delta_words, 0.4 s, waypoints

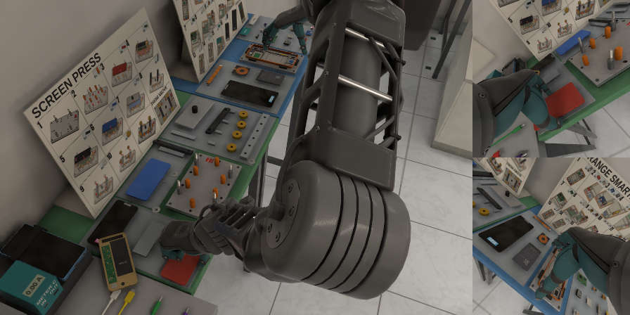R 160 710 1111, 0 100 0, -98 0 21, 96, tips 15 -12 123, 21 106 124, 4 106 125, -13 107 122. L -90 785 452, 0 100 1, 91 1 -41, 38, tips 15 -10 124, 16 -84 125, 6 -43 74, -10 -40 66. Base. Camera 801, 1 73 68, 100 -2 0

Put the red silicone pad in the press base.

Rt500500500i500500500r500500500 L right 0 close 18t500487499i500513499m500500497r500500498 B500500500
